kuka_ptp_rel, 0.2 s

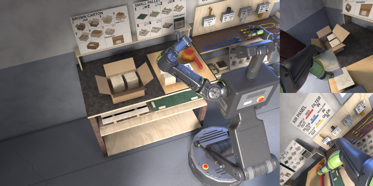R joints 4 52 27 129 -111 55 -88, 465 -300 321, 52 84 -15, 84 -54 -9, 96, tips 15 -12 123, 21 106 124, 4 106 125, -13 107 122, -28 104 102. L joints 138 45 -132 110 -96 102 -36, 464 346 252, 21 7 -98, 0 -100 -8, 83, tips 13 -1 124, 22 -100 126, 4 -98 126, -12 -99 122, -28 -102 103. Torso joints 330. Base. Camera -742 839 1481, 62 -15 -77, -30 -95 -6

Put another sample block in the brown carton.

R: PTP_REL {A1 0.22, A2 0.19, A3 -0.05, A4 0.00, A5 0.04, A6 0.10, A7 0.21}
L: PTP_REL {A1 1.61, A2 5.70, A3 -2.30, A4 -2.59, A5 -5.02, A6 -1.16, A7 -7.52}
L: GRIP(68.7)
L: SET_thumb({thumb_x 1.2, thumb_y -0.3, thumb_z 0.8})
L: SET_little({little_x 0.3, little_y 1.0, little_z 0.2})
SET_torso({t1 -1.3})
